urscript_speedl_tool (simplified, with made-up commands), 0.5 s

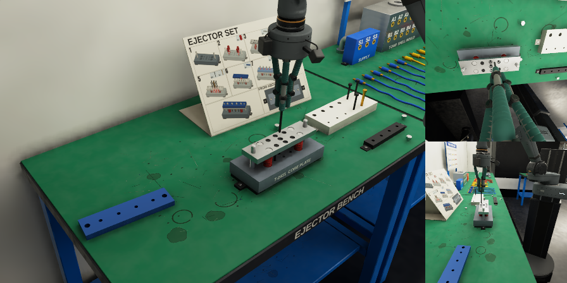R 179 536 965, 1 100 1, 20 -1 98, 11. Base. Camera 722, 0 56 83, 100 0 0

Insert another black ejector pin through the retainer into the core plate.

speedl(in_tool([0.010, -0.010, 0.002, 0.00, 0.00, 0.00]), a=5)
rq_move(255)
set_base([0.000, 0.000, 0.000])
